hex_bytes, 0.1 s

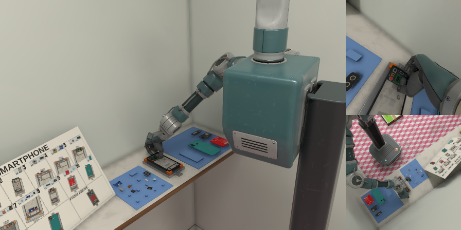R -120 764 1227, 0 100 -1, -71 1 71, 13, tips 16 28 102, 17 68 108, 6 43 74, -10 41 66, -22 39 59. Base. Camera 1630, -2 41 91, 100 5 0

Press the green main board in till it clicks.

7FD8037BE800800800DBA7F68407ED8027DB7F3800800800800800800800800800800800800
